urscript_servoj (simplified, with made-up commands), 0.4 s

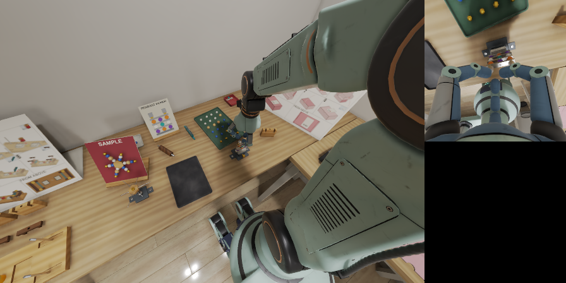R joints 18 -7 128 4 48 114, 291 -97 127, 0 0 -100, -71 -71 1, 16, tips 0 -16 132, 14 8 132, -13 8 132. Torso joints 166. Base. Head -28 55. Camera 43 176 605, 51 -27 -82, -47 -88 0
servoj([0.3158, -0.1169, 2.2424, 0.0724, 0.8365, 1.9944])
rq_move(227)
set_thumb([0.000, -0.016, 0.132])
set_index([0.014, 0.008, 0.132])
set_middle([-0.013, 0.008, 0.132])
set_torso([0.166])
set_base([0.000, 0.000, 0.0000])
set_head([-0.4876, 0.9613])

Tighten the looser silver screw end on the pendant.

servoj([0.3311, -0.1180, 2.2444, 0.0769, 0.8311, 1.2105])
set_thumb([0.000, -0.015, 0.132])
set_index([0.014, 0.007, 0.132])
